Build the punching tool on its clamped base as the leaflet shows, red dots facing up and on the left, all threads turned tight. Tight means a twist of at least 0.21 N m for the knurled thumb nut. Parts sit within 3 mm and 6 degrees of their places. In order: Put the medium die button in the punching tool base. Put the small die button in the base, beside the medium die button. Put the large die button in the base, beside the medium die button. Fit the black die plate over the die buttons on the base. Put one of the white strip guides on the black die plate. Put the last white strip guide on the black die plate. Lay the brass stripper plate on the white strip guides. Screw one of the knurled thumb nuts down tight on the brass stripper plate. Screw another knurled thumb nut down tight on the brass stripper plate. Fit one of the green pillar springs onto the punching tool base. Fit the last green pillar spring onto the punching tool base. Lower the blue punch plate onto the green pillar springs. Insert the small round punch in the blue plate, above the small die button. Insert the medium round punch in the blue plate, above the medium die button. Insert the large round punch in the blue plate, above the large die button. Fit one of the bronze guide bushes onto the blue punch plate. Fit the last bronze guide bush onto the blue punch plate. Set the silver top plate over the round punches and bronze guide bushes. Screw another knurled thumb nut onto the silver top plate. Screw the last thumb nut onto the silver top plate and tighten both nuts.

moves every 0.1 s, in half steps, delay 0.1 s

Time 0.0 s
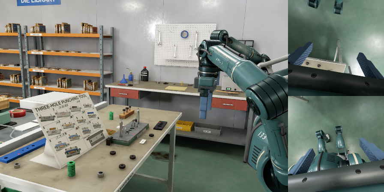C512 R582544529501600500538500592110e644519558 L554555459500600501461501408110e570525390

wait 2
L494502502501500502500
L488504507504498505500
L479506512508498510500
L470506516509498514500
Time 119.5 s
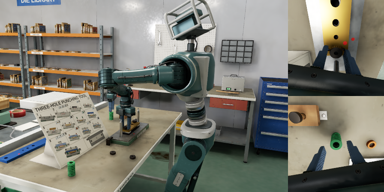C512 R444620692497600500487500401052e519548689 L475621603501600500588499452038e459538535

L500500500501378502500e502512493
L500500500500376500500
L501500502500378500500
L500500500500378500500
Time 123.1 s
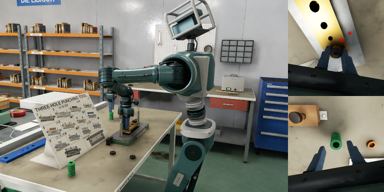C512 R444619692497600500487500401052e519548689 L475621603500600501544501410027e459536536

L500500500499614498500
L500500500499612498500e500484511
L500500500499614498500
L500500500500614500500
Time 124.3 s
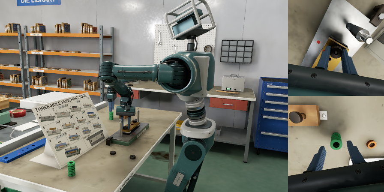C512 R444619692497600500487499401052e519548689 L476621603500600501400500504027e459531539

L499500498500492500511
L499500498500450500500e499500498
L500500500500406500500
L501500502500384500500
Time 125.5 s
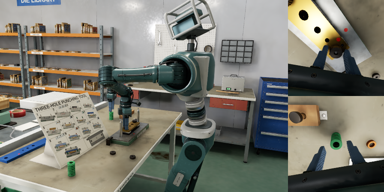C512 R444619693497600500487500401052e519548689 L475621603500600500539500408038e459535536

L500500500500378500500
L500500500500378500500e501512491
L500498500501378502500
L500500500501376502500
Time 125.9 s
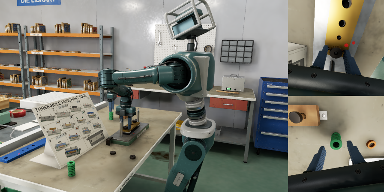C512 R444619692497600500487500401052e519548689 L475621603501600500596499472038e459539535

L500502500500378500500
L500500500500378500500e502510499
L500500500500378500500
L500500500498378501500
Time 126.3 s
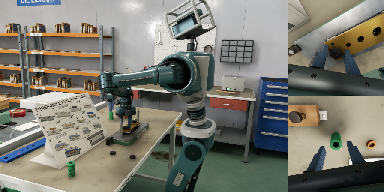C512 R444619692497600500487500401052e519548689 L475621603500600501582499557038e460542533

L500500500498378501500
L501500502500376500500
L500500500500376500500
L500500500500376500500e504518494
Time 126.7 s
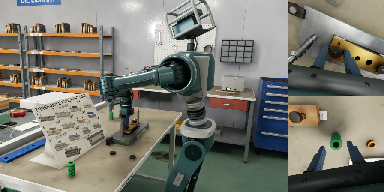C512 R444619692497600500487500401052e519548689 L476621603501600500508500600038e460546532

L500500500498376501500
L500500500498378501500
L500500500500386500500e504516494
L500500500501426502500
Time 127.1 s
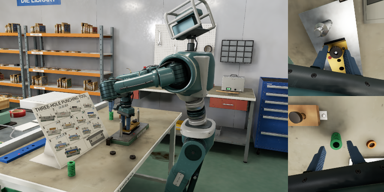C512 R444619692497600500487499401052e519548689 L475621603501600500428500569038e461550531

hold
L500500500500496500500
hold
L500500500500508500462
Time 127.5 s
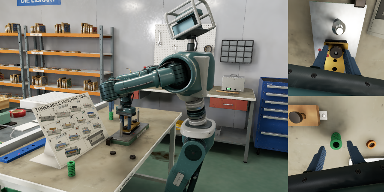C512 R444619692497600500487500401052e519548689 L475621603500600500414500551038e462551530

L500500500500550500500
L500500500500594500500
L500500500500618500500
L500500500500624500500
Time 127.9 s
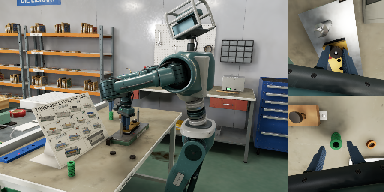C512 R444619692497600500487500401052e519548689 L475621603500600500445500583028e461550531

L500500500500624500500e495476508
L500500500500624500500
L500500500500624500500
L500500500500622500500
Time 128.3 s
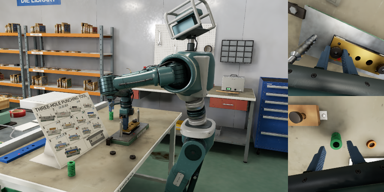C512 R444619692497600500487500401052e519548689 L475621603500600500530500595028e460545532

L500500500499624498500
L500500500499624498500e497480508
L500500500500624500500
L500500500502624499500
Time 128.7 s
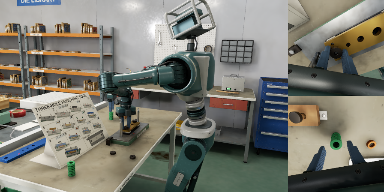C512 R444619692497600500487500401052e519548689 L476621603500600500588500547028e460542534

L500500500502622499500
L500500500500624500500e498480511
L500500500500622500500
L500500500499624498500
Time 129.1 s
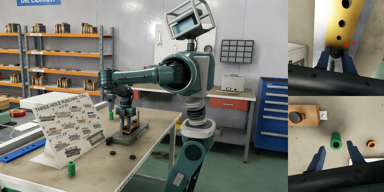C512 R444620692497600500487500401052e519548689 L476621603500600500587500451028e459538535

L500500500499624498500
L500500500500622500500
L500500500500622500500
L500500500499622498500e499482509
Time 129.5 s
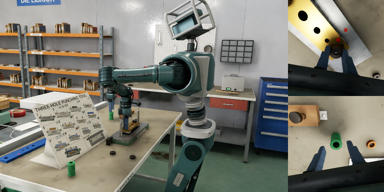C512 R444619692497600500487500401052e519548689 L476621603500600500517500401028e459536536

L500500500499624498500
L500500500500622500500
L500500500500624500500
L500500500500622500500
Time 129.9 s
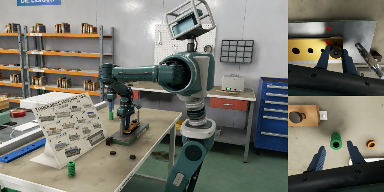C512 R444619692497600500487500401052e519548689 L476621603500600500434500425028e459533538

L500500500500624500500
L500500500500616500500e500486506
L500500500499576498500
hold
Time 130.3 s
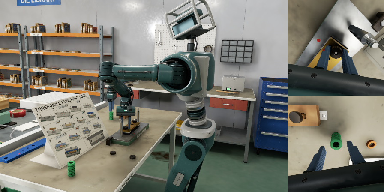C512 R444619692497600500487500401052e519548689 L476621603500600500400500499028e459531539

hold
L500500500502500499500
hold
hold
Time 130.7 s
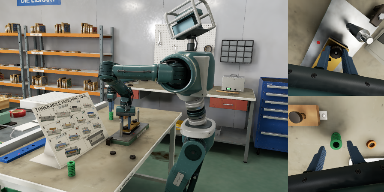C512 R444619692497600500487500401052e519548689 L476621603500600500400500504028e459530539

L500500500500452500510
L500500500500404500500
L500500500500382500500e500510494
L500500500500382500500
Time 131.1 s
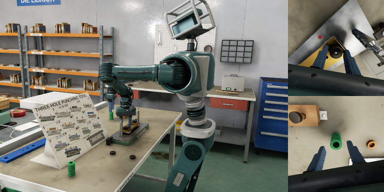C512 R444619692497600500487500401052e519548689 L476621603500600500408500462038e459531539

L500500500500382500500
L500502500500382500500e500510494
L500500500500382500500
L500500500500382500500
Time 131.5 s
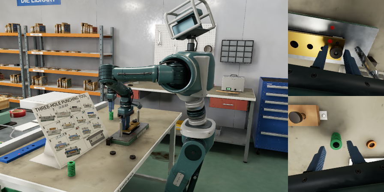C512 R444620692497600500487500401052e519548689 L475621603500600500468501405038e459534537

L500500500500382500500
L500500500500382500500e500508496
L500500500498382501500
L500500500498382501500
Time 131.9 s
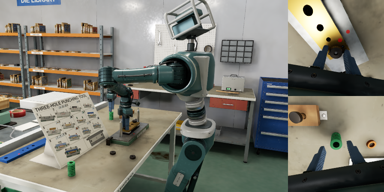C512 R444619692497600500487500401052e519548689 L475621603500600500551500414038e459536536

L500500500500382500500
L500500500501380502500
L500500500501382502500e500508496
L500500500500382500500
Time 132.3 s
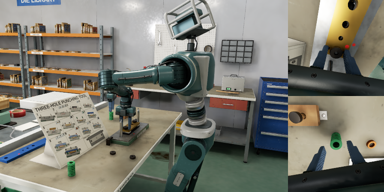C512 R444619692497600500487500401052e519548689 L476621603500600500598500482038e459539535

L500500500500382500500
L500500500500382500500
L500500500500384500500
L500500500498382501500
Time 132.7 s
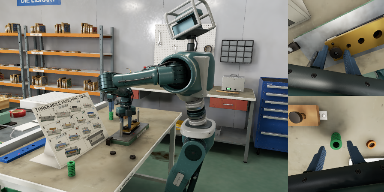C512 R444619692497600500487500401052e519548689 L475621603500600501578499562038e460542533

L500502500498382501500e502514495
L500500500500382500500
L500500500500380500500
L500500500500382500500e503514497
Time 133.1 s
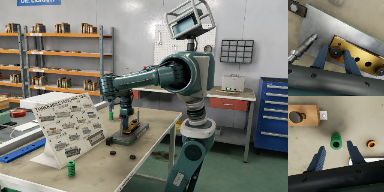C512 R444619693497600500487500401052e519548689 L475621603501600501505499600038e460546532

L500500500498382501500
L500500500498392501500
L500500500500428500500
hold
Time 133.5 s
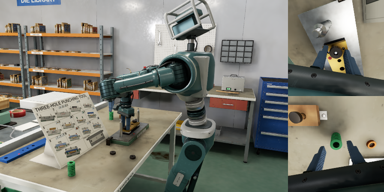C512 R444619692497600500487500401052e519548689 L475621603501600500432500573038e461549531

hold
hold
R498518501 L500500500500548500462
R496534501 L500500500500594500500
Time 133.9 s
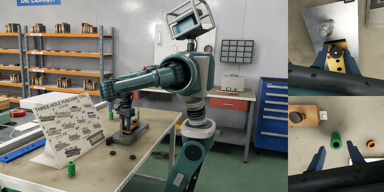C512 R444620693497600500487500401052e519548689 L475621603501600500430500572038e461550531

R498538501 L500500500500614500500
R498530501 L500502500500616500500e495478508
R500516500 L500502500500618500500
L500502500500618500500
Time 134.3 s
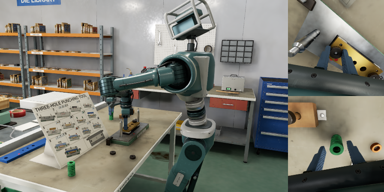C512 R444627693497600500487499401052e517551685 L475621603500600500505500600028e461547532

L500502500500618500500
L500502500500618500500
L500502500500618500500e497478508
L500502500499616498500
